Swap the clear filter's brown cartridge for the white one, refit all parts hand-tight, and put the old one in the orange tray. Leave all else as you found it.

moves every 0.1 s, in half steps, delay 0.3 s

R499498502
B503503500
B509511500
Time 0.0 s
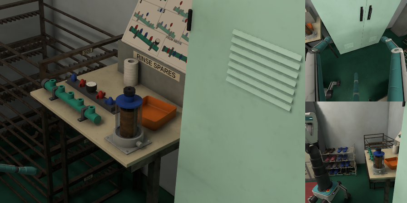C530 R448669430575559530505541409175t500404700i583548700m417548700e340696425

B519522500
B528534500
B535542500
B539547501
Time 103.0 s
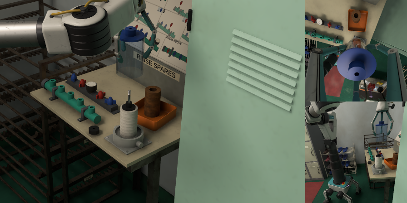C530 R492660600500600500547500412080t500455699i540523699m459524699e468607518

R497558492
R496590498
R497614501
R497626501
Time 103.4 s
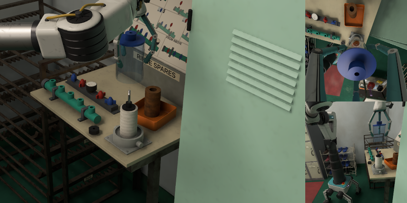C530 R492661592500600500546500411080t500455699i540523699m459524699e467607509

R497624501
R497614501
R496594500
R496572500
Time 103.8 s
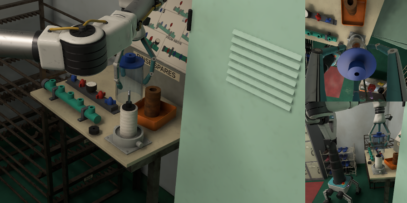C530 R492681592499600499546500411080t500455699i540523699m459524699e467615508

R496548500
R497524501
R497508501
Ri481490497
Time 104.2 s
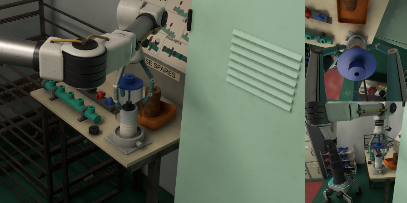C530 R492699592499600499546500411080t500455699i540523699m459524699e467624507

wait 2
R497498501
R496500503
R496502503
R496506503
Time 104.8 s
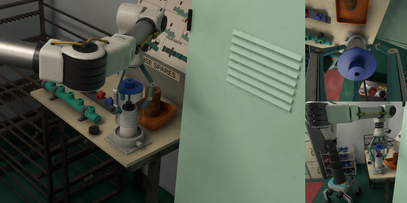C530 R492700592500600499546500411080t500455699i540524699m458524699e467625507

R497508501
R497512501
R497512501
R497512501
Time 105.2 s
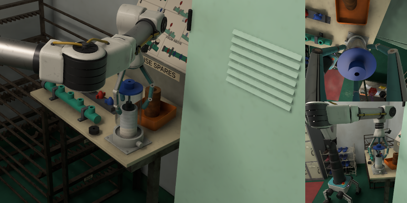C530 R492701592500600499546500411080t500455699i540524699m458524699e467625507

R497510501
R497510501
R497510501
R497510501
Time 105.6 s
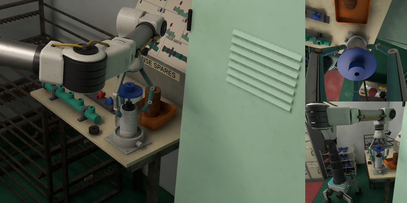C530 R492704592499600499546500411080t500455699i540524699m458524699e467626507

R497510501
R497510501
R497512501
R497512501
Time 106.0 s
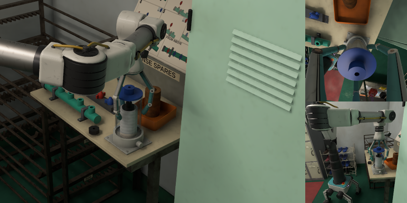C530 R492706592500600499546500411080t500455699i540524699m458524699e467627508

R497512501
R497510501
R497510501
R497510501
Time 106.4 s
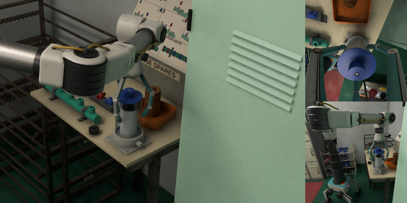C530 R492709592500600499546500411080t500455699i540524699m458524699e467628508

R497510501
R497508501
R497506501
hold
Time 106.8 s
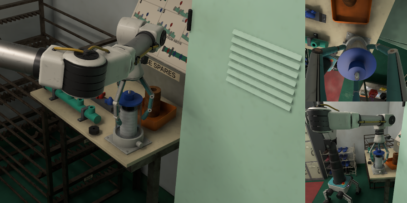C530 R492711592499600499546500411080t500455699i540524699m458524699e466630508

hold
Ri482490497m519490497
Rt500506499i491495499m509495499
Rt500499500i500500501m499500500
Ri501501500m499500500
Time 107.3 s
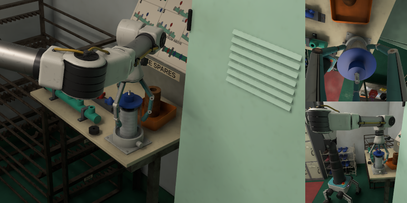C530 R492713592500600499546500411080t500456699i540524699m458524699e466630508

R497496501t500499500i501501500m499501500
Rt500498500i502501500m499501500
R497490501t500497500i503501500m497502500
R497466501t500490500i507504500m493504500
R497434501t500488500i509505499m491505500
R497398501i507504500m494503500
R496376500500498500500t500505501i497498500m504498500e503442495
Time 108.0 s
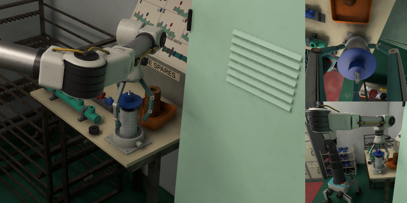C530 R492712592500600499546500411089t500451699i544526700m455526699e466630508

R488364503500490500500t500513500i489493500m510494500
R477362507500478500500t500513500i490494500m510494500
R451378515500462500500t500512500i490494500m510494500
R425404523500448500500t500512500i490494500m510494500
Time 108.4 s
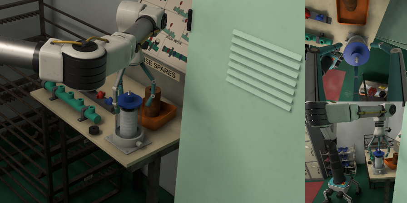C530 R492696592500600500547500412099t500445700i548528700m451529699e467624507

R398444530500440500500t500512500i490494500m510494500
R385484533500438500500t500505500i496497500m509495500
R390532533499436502500t500503500i496497500m504497500
R405572529499440502500i498499500m501499500
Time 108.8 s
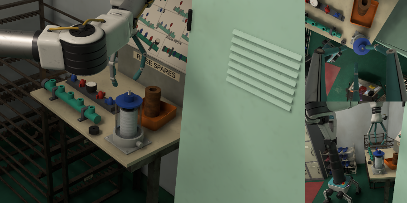C530 R484676595500600500566500425066t500463699i535520700m464521699e467614508

R433606520499452502500t500506499i492496499m506497499
R462624511500466500500t500501500i498499500m502499500
R482636505t500499500e497560496
R493638501
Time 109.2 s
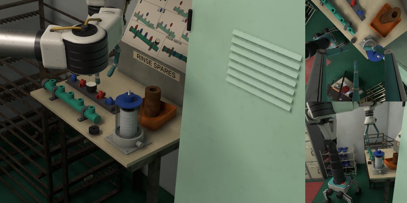C530 R466682600500600500589500453055t500468699i530517700m470517699e468616512

R496632500
R497620501
R497596501
R497572501
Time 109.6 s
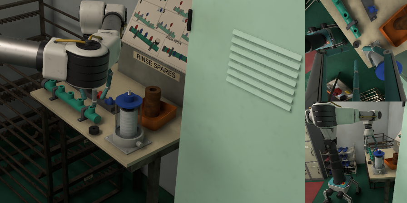C530 R463705601500600500593500464051t500468699i528516700m472516699e468626513

R498540499
R498518499
hold
hold
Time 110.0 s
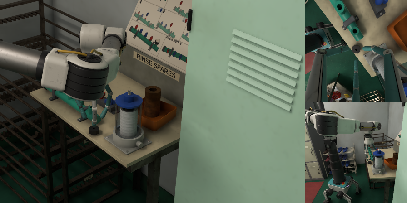C530 R463722601500600500593500463051t500468699i528516700m472516699e467635514

hold
R497518501
R497538501t500502500i497499500m502499500
R497548501i496498499m504498499
R496538503t500507499i490494498m510494498
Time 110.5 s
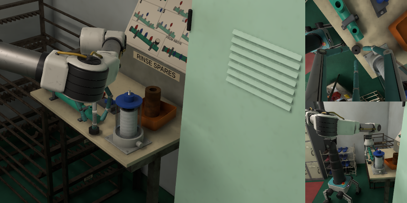C530 R463723601500600500593500463051t500468699i528516700m472516699e466636513

R497524501t500503500i497498500m503498500
R497514501t500504501i497498501m502499501
Rt500503501i498499501m502499501
Rt500504500i496498500
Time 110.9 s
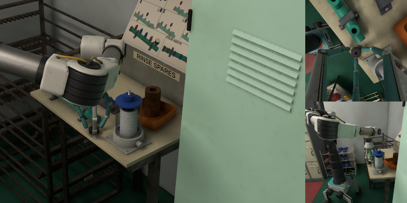C530 R463731601500600500593500463038t500473699i521512698m479512698e466639514

Rt500505500i496498500m504498500
Rt500504499i496498499m504498499
Rt500509497i489493496m512493496
R497492501t500515495i481489493m519488493
R497470501t500516495i479488492m521487492
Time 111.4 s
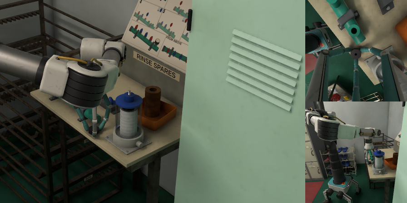C530 R463732601500600500593500463034t500476700i519511700m480512700e466640514

R497438501m521487492
R497404501
R497380501
R497366501
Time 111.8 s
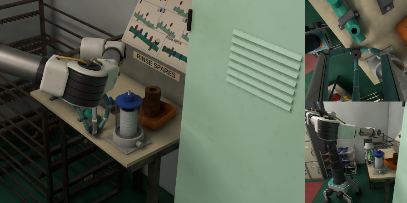C530 R463730601500600500593500463031t500478699i518510699m481511699e466639514

R497362501499498502500
R499362502499486502500
R502364501500474500500e504432497
R505374498500456500500
